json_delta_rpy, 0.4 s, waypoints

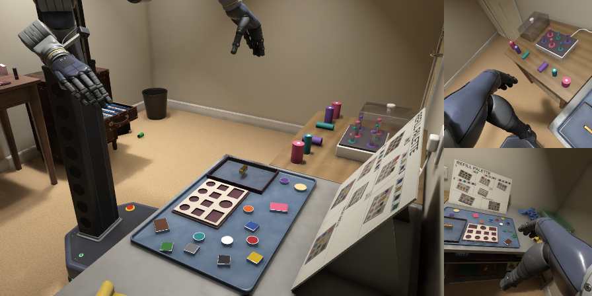R 308 -353 247, 43 12 -89, 79 -52 31, 96, tips 15 -12 123, 21 106 124, 4 106 125, -13 107 122, -28 104 102. L 586 7 332, 7 -22 -97, -47 -87 16, 96, tips 15 12 123, 21 -106 124, 4 -106 125, -13 -107 122, -28 -104 102. Base. Camera 892 -1016 529, -32 84 -44, 93 36 1

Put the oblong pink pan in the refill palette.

{"right": {"position": {"x": -1.2, "y": -0.8, "z": 0.1}, "rotation": {"roll": 0.0, "pitch": -0.1, "yaw": 0.0}}, "left": {"position": {"x": -1.3, "y": -0.3, "z": 0.7}, "rotation": {"roll": 0.0, "pitch": -0.1, "yaw": 0.0}}, "base": {"forward": 78.6, "left": 39.5, "turn_left": 0.0}}
